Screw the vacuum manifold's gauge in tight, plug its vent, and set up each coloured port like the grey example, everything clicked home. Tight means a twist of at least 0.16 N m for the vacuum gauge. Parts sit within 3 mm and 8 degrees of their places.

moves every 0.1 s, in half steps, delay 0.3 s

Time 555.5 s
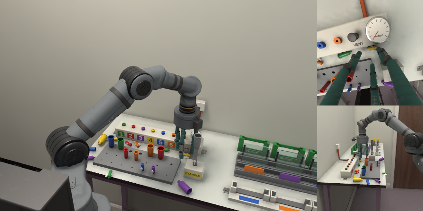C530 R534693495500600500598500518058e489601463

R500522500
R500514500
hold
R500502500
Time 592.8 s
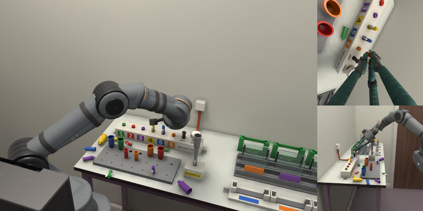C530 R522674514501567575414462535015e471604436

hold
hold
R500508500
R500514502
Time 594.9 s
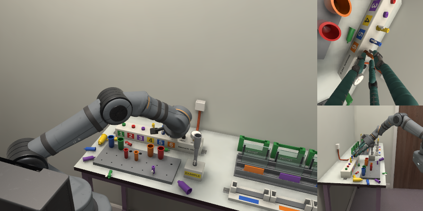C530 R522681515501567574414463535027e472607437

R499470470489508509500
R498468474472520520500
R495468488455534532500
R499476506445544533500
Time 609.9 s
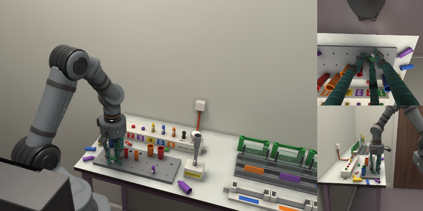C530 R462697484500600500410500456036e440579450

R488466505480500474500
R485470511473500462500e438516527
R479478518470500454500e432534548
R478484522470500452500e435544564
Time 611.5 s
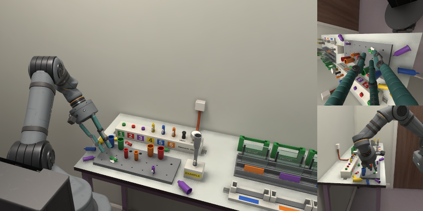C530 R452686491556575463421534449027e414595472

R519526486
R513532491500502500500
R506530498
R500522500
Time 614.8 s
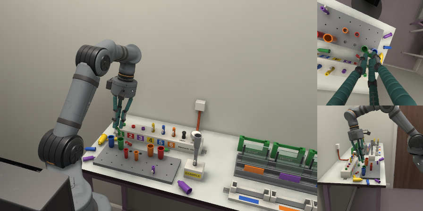C530 R463672513473595485435470430015e462590474

R519508581526492552500
R516510565521496538500
R507512540514500521500
R501512516507502509500
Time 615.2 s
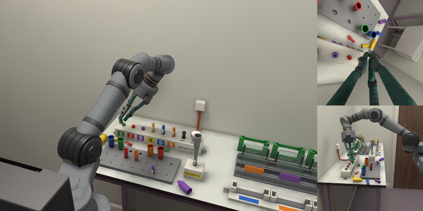C530 R467673530436577496459461417015e488609484

R496508504
hold
hold
R502502500
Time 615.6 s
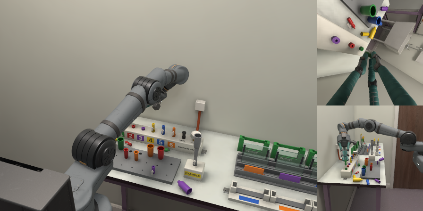C530 R469675537425567501465463414015e494619485

hold
hold
R498508498
R496514494
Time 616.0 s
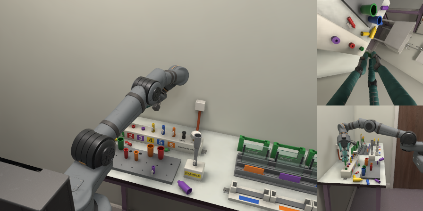C530 R469675537426567501465463414015e494619485

R496518496
R500518498
R502518500
R502516500
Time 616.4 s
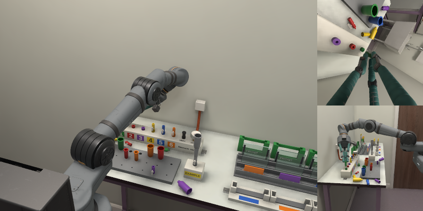C530 R468677536425566501465463414015e493619485

R500510500
hold
hold
hold
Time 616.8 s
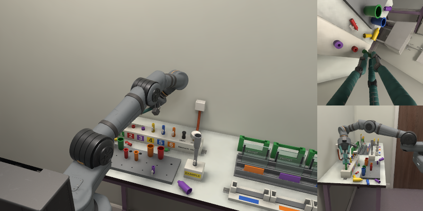C530 R468681536425567501465462414015e493620486

R500506500
R498514500
R500518500
R500526500
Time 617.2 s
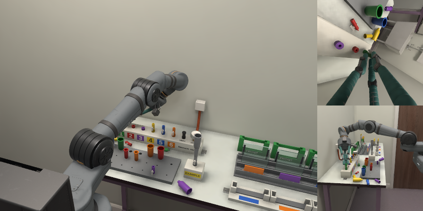C530 R468681536425567501465463414015e493620486

R500532502
R500538502
hold
R500532500
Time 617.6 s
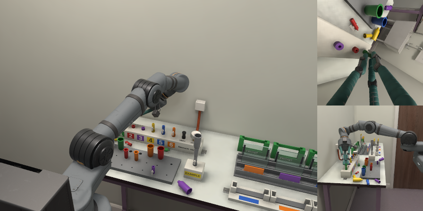C530 R468681536424565502466462414015e494622486

R500516500
R500504500
R500498500
R498496500
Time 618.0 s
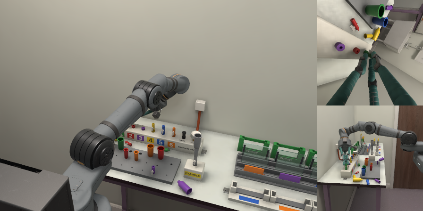C530 R468682536424565502466462414015e494622486

hold
hold
R500498500
R500500500500500500515
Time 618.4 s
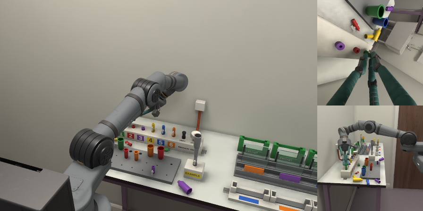C530 R468682536426567501465463414015e493620486

hold
hold
R500502500
hold
hold
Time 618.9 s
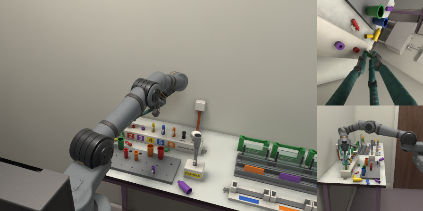C530 R468682536426567501465463414028e493621486

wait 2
R504496500
R512490501500500500470
R522480500
R530472497
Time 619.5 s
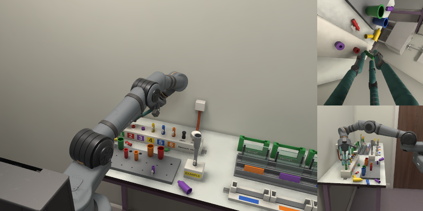C530 R468682536426567501465463414030e494621486

R528466496498504498500
R519466492494508497500
R500474480494510495500e477446486
R485486463492512495500
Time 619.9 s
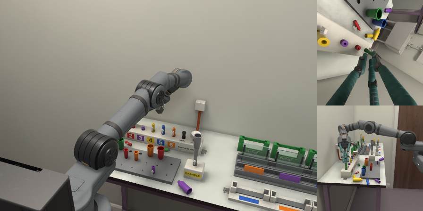C530 R474676536426568502464462415010e498621484

R470496448489514493500
R469506440489516491500
R473522444487518491500
R478540454487520489500
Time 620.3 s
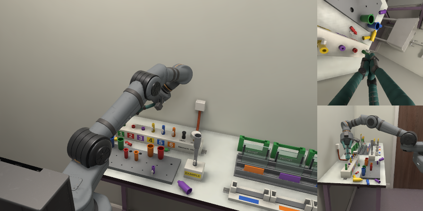C530 R472672529429571504454459421002e490607479

R485566467487520489500
R490580477487522489500
R495570488489518493500
R498546496494510495500
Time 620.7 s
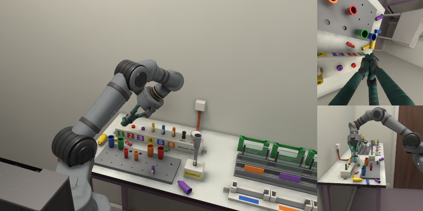C530 R467681519436576509440457432002e480599472

R500522498498504496500
hold
hold
hold
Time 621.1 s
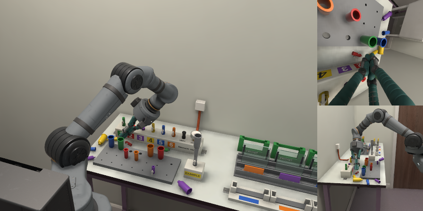C530 R467692517439579510433456440002e479601473

R506502496
R509506491
R513514487
R511520487500498500500
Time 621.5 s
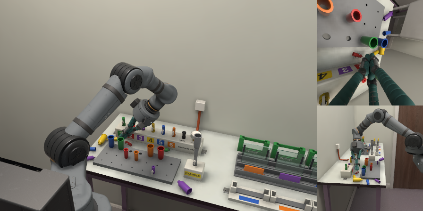C530 R467692517440579510433456440002e479601472

R507524491
R504524496
R500518500
R500510500
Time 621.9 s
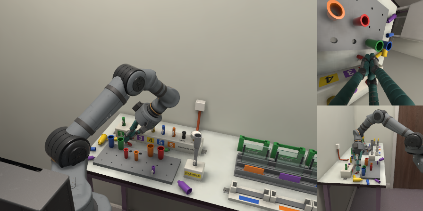C530 R469696515439579510433456440002e481603472

R500504500
R500502502
R507500507
R511500513
